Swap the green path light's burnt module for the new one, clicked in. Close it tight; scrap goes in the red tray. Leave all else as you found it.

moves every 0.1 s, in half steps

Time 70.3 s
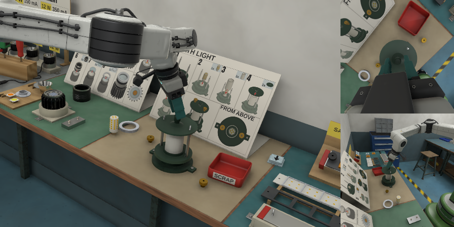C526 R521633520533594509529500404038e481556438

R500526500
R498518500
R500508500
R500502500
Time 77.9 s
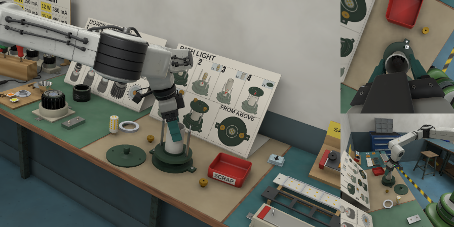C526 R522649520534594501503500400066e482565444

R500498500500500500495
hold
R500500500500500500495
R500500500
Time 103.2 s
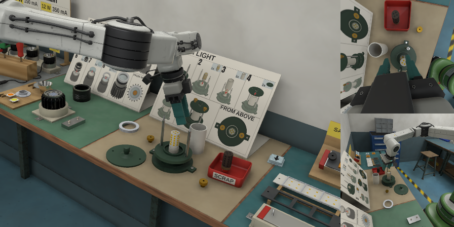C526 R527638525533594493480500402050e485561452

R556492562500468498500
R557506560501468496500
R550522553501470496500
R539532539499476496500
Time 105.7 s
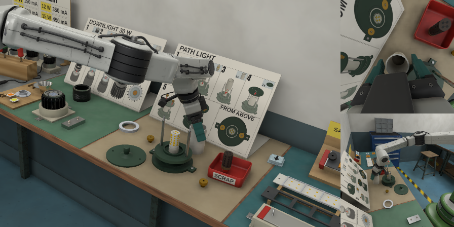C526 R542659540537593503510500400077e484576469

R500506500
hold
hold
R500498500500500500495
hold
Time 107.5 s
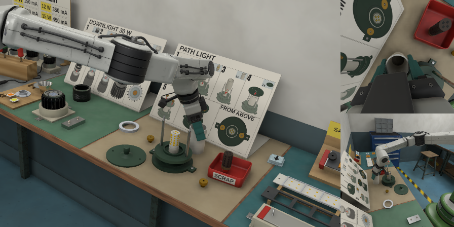C526 R542659540537593503510499400056e484576470

R498500500502500500495
R498500500502500500495
R498502502500500500504
hold
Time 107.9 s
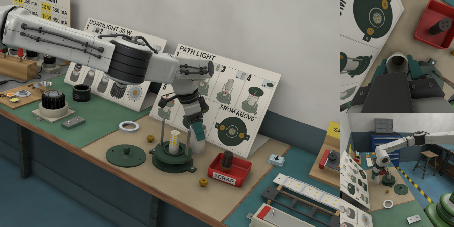C526 R542659540537593503510499401056e484576469

hold
R500486500
R498466500
R495434491502502500500
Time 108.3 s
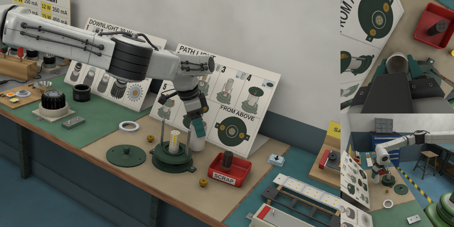C526 R541654540537593503510500400056e485574469

R486412484500504502500
R472402468498506502500
R457406458498506500500
R445418442498506500500e493446427
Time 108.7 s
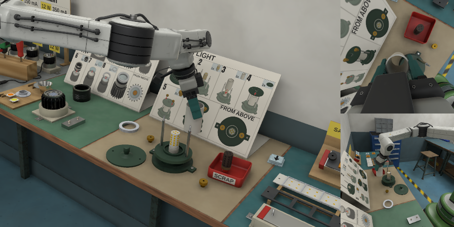C526 R534635533537593502506499400056e486562459

R438436433498508502500
R438464433
R443490442498504502500
R464520465
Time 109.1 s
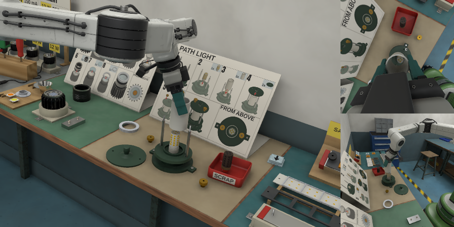C526 R522629520537593499502498400056e483554444

R488544486
R498566498500500500500
R500574500
R500560500e499544506
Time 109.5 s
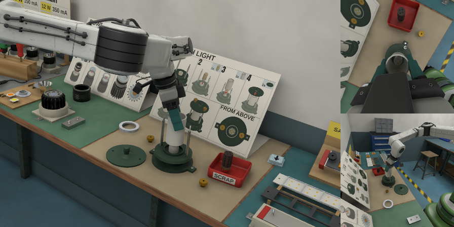C526 R522642520537593499502498400056e483561443

R500538500e498530500
R498516500
hold
hold
hold
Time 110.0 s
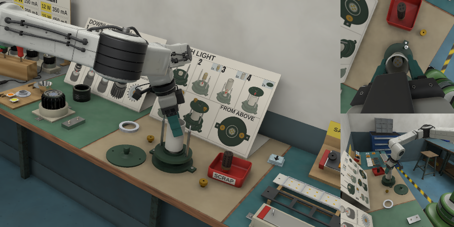C526 R522646520537593499502498400056e482565444

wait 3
R500502500
R500506498
R500510498
R500512500
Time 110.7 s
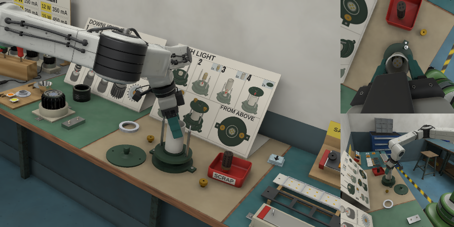C526 R522647520537593499502498400056e482566444

R500512500
R500508500
R500504500
R500502500
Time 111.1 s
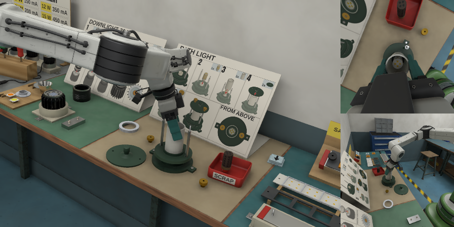C526 R522649520537593499502498400056e482567444

hold
hold
R500502500500500500514
hold
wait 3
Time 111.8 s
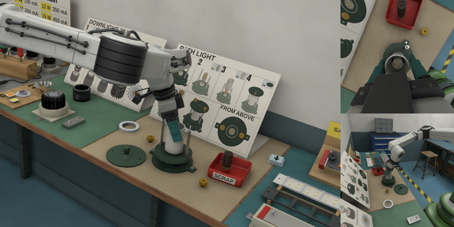C526 R522650520537593499502498400070e482567445

hold
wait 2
R498484500
R498468500
R500448498
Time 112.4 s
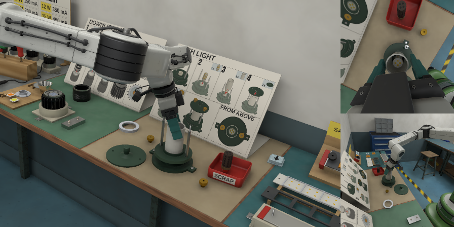C526 R522646520537593499502498400070e482565444

R498436500500500500470
R486442500500496502500
R467458502500492502500
R443478505499484504500
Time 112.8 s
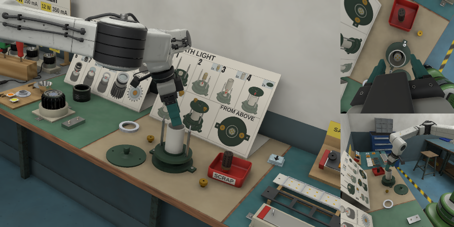C526 R519635520536593500505498400069e482557442

R423496506499476504500e495496479
R408518506499470504500
R400534505499468504500
R404550506499466504500
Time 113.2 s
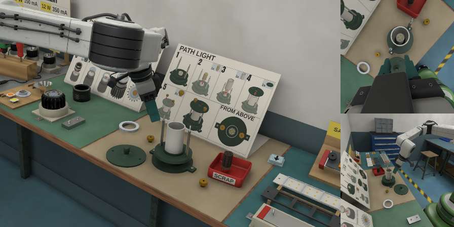C526 R500638521533594507525498403040e481558438

R414564507501466504500e495542491
R433574505501468504500e494550497
R453574504502472502500e494546497
R475558503500482500500e496538501
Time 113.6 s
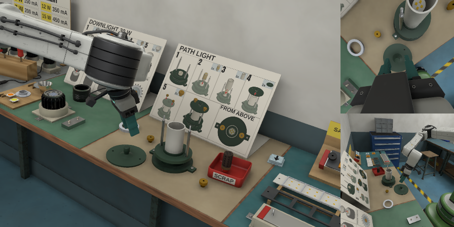C526 R486652522529595515547500412040e480567437

R488540500e498526502
R496520499
hold
hold
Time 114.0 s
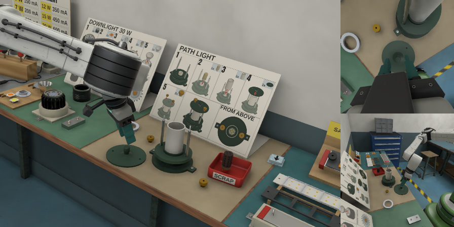C526 R484658522528595516550499413040e480571438

hold
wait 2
R502508500
R502520500502498500500
R500536500
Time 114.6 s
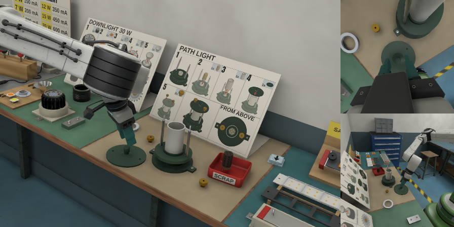C526 R485661522528595516550500414040e479572438

R498544500
R498542500
R498532500
R500520500
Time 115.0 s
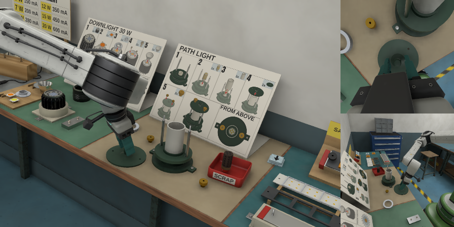C526 R484669522528595517551500414040e479577439

R500510500
R500504500
hold
hold
R500500500500500502460
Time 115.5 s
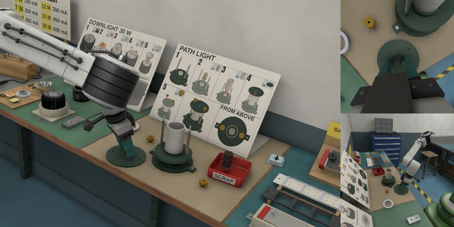C526 R484670522528595517550500414040e479578439

hold
hold
hold
hold
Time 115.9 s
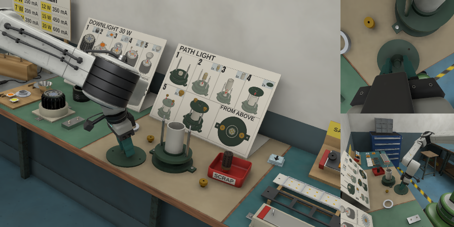C526 R484670522527595516550500414029e479577439

hold
hold
hold
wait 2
R498486498
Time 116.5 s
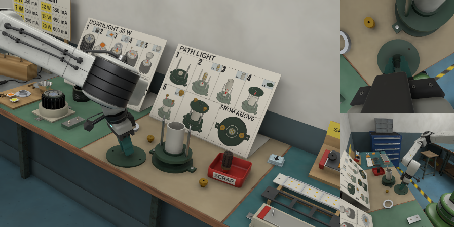C526 R484670522527595516550500414020e479577439

R498470498e501486494
R500444500500504498500e503472490
R502420500500506500500e505456493
R502402500500508500500e505444491
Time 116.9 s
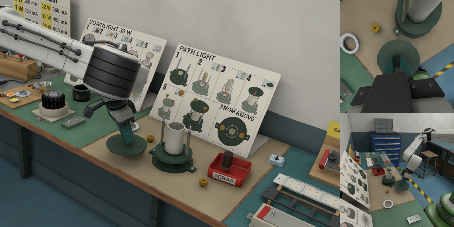C526 R484657522528595516548500412020e479571437

R508396499500510500500
R520396499500512500500
R535398496500512500500
R551408497500512500500
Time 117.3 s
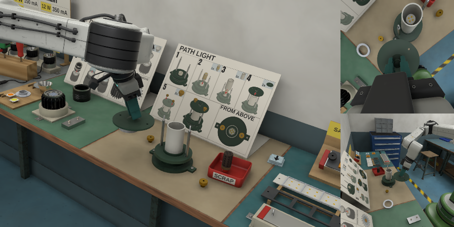C526 R490635522529595513540500408020e480557435

R567420497500512500500e495456489
R583438497502512500500e495476491
R594456494502512500500
R596480494500510500500
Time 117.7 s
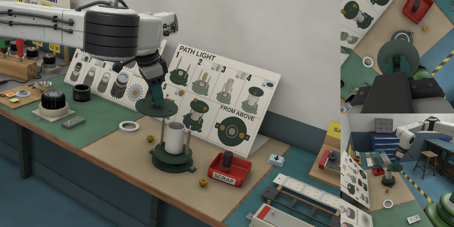C526 R508623521529595511532501405020e479551434

R587498495500508498500
R569520497500506498500
R549530496500504498500
R525530497
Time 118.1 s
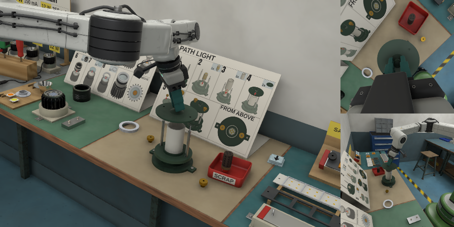C526 R521628520530595510528501404020e480553437

R508524499
R500512502
R498504502
hold
hold
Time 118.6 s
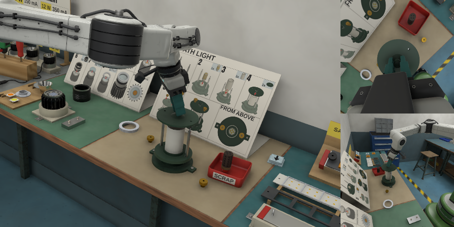C526 R521630520530595510528501404020e481555437

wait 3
R500506498
R500512498
R500520500
R498524500
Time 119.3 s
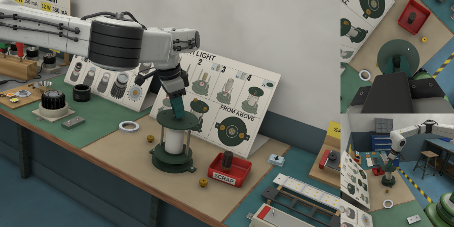C526 R521633520530595510528501404020e481557438

R498524500
R500516500
R500510500
hold
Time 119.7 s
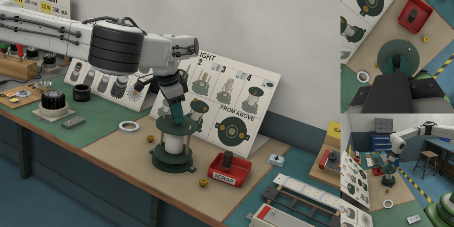C526 R521637520530595510528501404020e481559438

hold
R500500500
hold
hold
R500500500500500500519
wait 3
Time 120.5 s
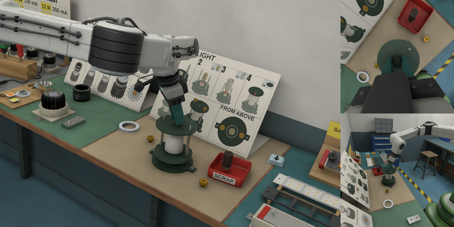C526 R521638520530595510528501404032e481559438

hold
hold
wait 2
R500486498
R500472498
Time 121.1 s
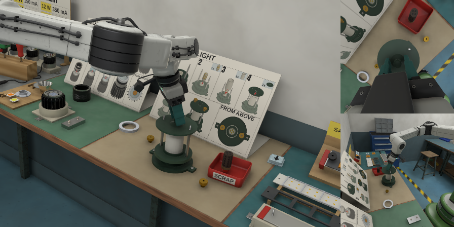C526 R521637520530595510528501404039e481559438

R500454500
R497448506500502502504
R485458520501512504500e504488513
R473476539505522509500e510502530
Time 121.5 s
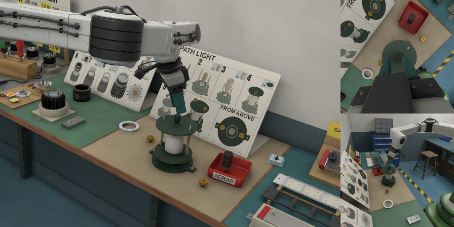C526 R520627522529595509525502403039e481554439

R470494546507528511500e515504542
R470506544507532511500e514508544
R470516543506536513500e513516542
R471524541504536513500e511524542
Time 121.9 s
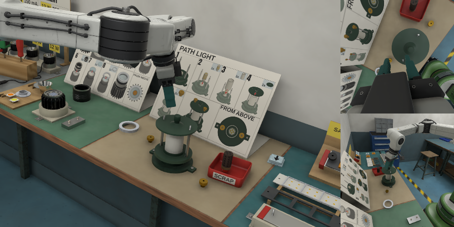C526 R514628531523597508501508400043e484556447

R473526539505536511500
R473530537505536511500
R476536533504536513500
R478538529502534512500
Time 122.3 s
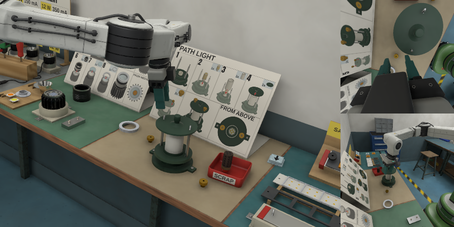C526 R508635539516599505474509404043e485562456

R480542528503534510500
R481544526503536510500
R483546520501536510500
R486548518501536510500
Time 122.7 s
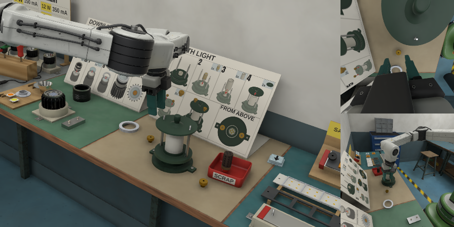C526 R504644544509600503449507414043e485569463

R488550515501536510500
R489552511499536510500
R491554509499534510500
R493554507499532508500
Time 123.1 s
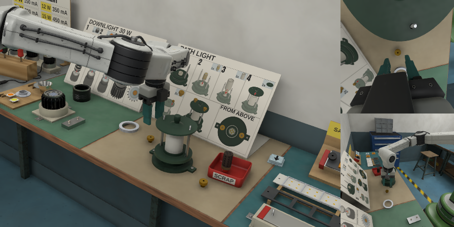C526 R502655547502600501428502430043e484577468

R496548503499522504500
R498536502500510502500
R500518500
hold
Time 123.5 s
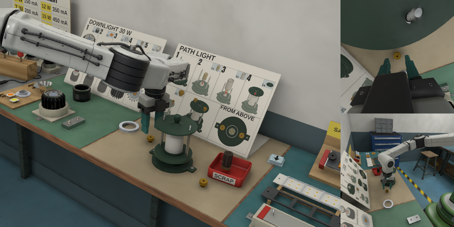C526 R501663548500600500421500438043e483582471

hold
hold
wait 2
R500512500
R500526500
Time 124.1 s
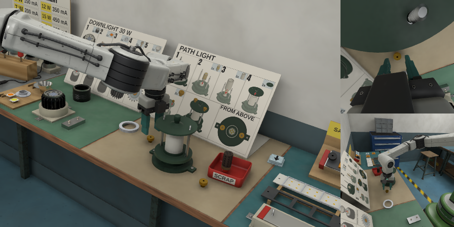C526 R501665548500600500421500438043e483582471

R500538500
R500538500
R498530500
R500518500
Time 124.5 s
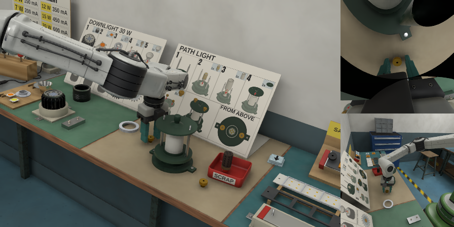C526 R501672548500600500421500438043e481586472

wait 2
R498500500500500500460
R500500500500500500460
R500500500500500500460
hold
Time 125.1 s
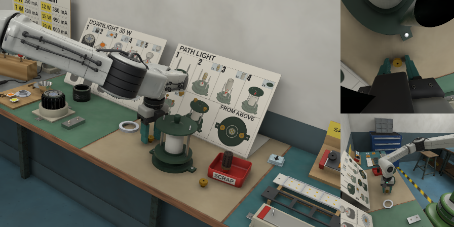C526 R501673548500600500421500438043e481587472

hold
R500498500500500500463
hold
hold
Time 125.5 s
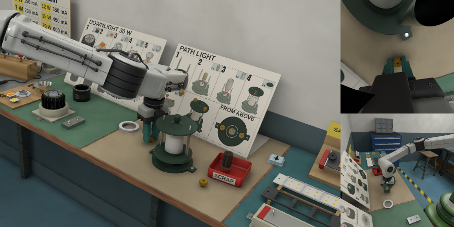C526 R501673548500600500421500438025e481587472

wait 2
R500486498
R500470498500498500500
R500450498500486500500e508478489
R501438496500474500500e510468487
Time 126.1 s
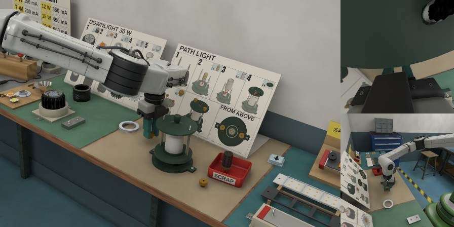C526 R501667548500600500424500435025e482584471

R503434494500466500500e510464485
R503436492500464500500e508466483
R504440488500462500500
R506440485498462500500
